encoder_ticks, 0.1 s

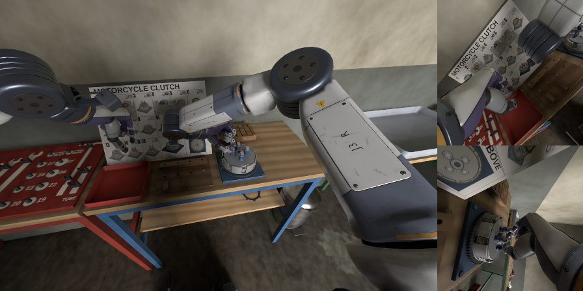R joints 112 1 -124 82 -95 115 -94, 537 -136 937, -39 -66 -64, 82 -56 8, 8, tips 15 30 123, 16 63 124, 7 43 74, -10 40 65, -22 39 59. L joints 119 57 -97 121 84 -73 53, 497 177 1033, 0 0 -100, -97 26 0, 11, tips 15 -28 124, 15 -66 126, 7 -43 74, -10 -40 66, -22 -39 59. Torso joints 586. Base. Camera 133 -15 1306, 74 -13 -65, -18 -98 0
3324,2059,632,2981,971,3358,980,8,15,30,123,16,63,124,7,43,74,-10,40,65,-22,39,59,3400,2691,949,3427,3000,1216,2648,11,15,-28,124,15,-66,126,7,-43,74,-10,-40,66,-22,-39,59,586,0,0,2048

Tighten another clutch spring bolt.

3350,2074,636,3042,942,3331,959,0,17,45,118,18,49,119,7,43,72,-10,40,64,-21,39,58,3400,2691,949,3428,3000,1215,2648,12,15,-28,124,15,-66,126,7,-43,74,-10,-40,66,-21,-39,60,586,0,0,2048
